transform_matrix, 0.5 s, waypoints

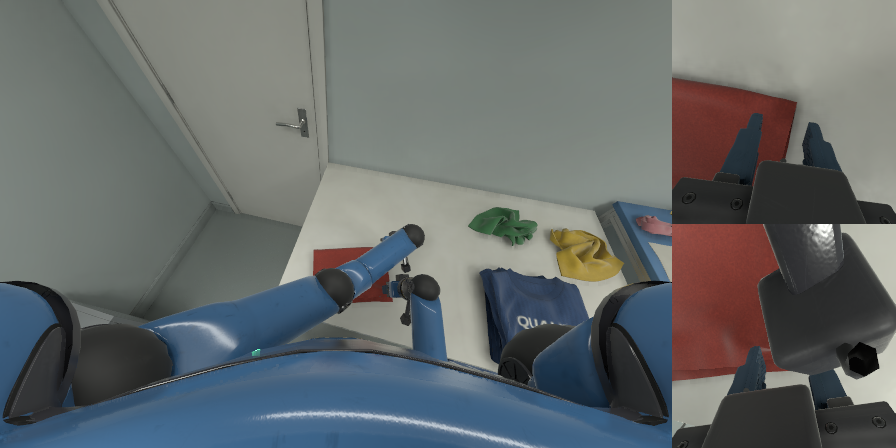R 335 -200 851, 27 14 -95, 5 -99 -13, 42. L 498 -199 847, 28 14 -95, 4 -99 -13, 43. Base. Head 0 57. Camera 100 0 1652, 54 0 -84, 0 -100 0
right matrix: 0.962 0.045 0.269 0.335 0.007 -0.990 0.142 -0.200 0.273 -0.135 -0.953 0.851; gripper: 0.042
left matrix: 0.959 0.039 0.280 0.498 0.000 -0.990 0.138 -0.199 0.282 -0.132 -0.950 0.847; gripper: 0.043
base: 0.000 0.000 0.000
head: 0.000 0.999

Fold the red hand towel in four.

right matrix: 0.974 0.039 0.224 0.336 0.006 -0.990 0.143 -0.194 0.228 -0.138 -0.964 0.823
left matrix: 0.960 0.043 0.278 0.507 0.006 -0.991 0.135 -0.194 0.282 -0.128 -0.951 0.823; gripper: 0.046
head: 0.003 1.000
